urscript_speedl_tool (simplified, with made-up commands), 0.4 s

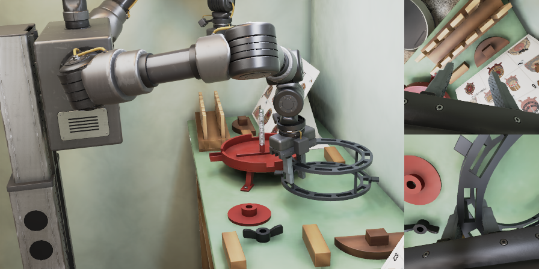R 205 574 1252, 9 100 5, 87 -10 48, 27. L 54 406 1881, 0 100 0, 77 0 64, 60. Base. Camera 676, -2 34 94, 100 6 0

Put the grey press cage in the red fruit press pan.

right: speedl(in_tool([0.150, 0.035, -0.157, 0.00, -0.04, 0.40]), a=5)
right: rq_move(254)
left: speedl(in_tool([0.000, 0.000, 0.000, 0.00, 0.00, 0.00]), a=5)
left: rq_move(116)
set_base([0.000, 0.000, 0.000])
